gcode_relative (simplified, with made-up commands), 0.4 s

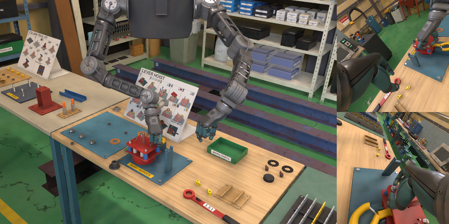R 506 -29 82, 0 0 -100, 99 17 0, 13, tips 18 27 107, 18 67 108, 7 44 69, -10 41 61. L 667 165 214, -1 0 -100, -32 95 1, 17, tips 15 -25 125, 15 -70 125, 6 -43 74, -10 -40 66. Base. Camera 1833 -68 947, -88 6 -46, 6 100 2

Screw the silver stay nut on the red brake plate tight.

T1 G91 G1 X-0.4 Y0.5 Z-0.6 A-0.2 B0.0 C35.6 S12.7
T1 M100 (index) 0.5 -1.2 -0.3
T1 M100 (middle) 0.0 -0.2 3.6
T1 M100 (ring) 0.0 -0.4 2.4
